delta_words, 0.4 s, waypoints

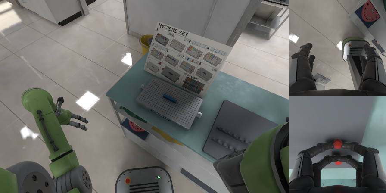R 701 677 184, 9 99 -7, 56 1 83, 14, tips 19 -14 131, 18 15 131, -18 6 130, -18 -4 131. L -369 655 245, 0 100 0, 100 0 10, 126, tips 18 74 147, 18 -74 147, -18 -74 147, -18 74 147. Base. Head -6 57. Camera 1559, 0 84 54, 100 0 0

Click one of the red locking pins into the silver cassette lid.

R left 18 up 49 away 12 ccw 9 close 14t500515489i500475483m500477482r500523481 L right 0 tipaway 0 B500500500
